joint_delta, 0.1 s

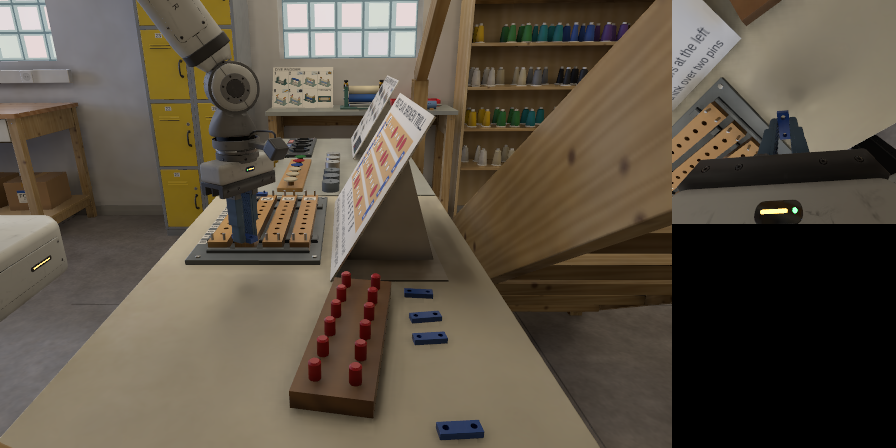R joints -22 27 121 0 32 55, 476 163 82, 1 0 -100, -55 -83 0, 15. Torso joints 536. Camera 636 -512 348, -2 94 -35, 100 2 -1

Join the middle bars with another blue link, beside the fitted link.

R437525452509524503485
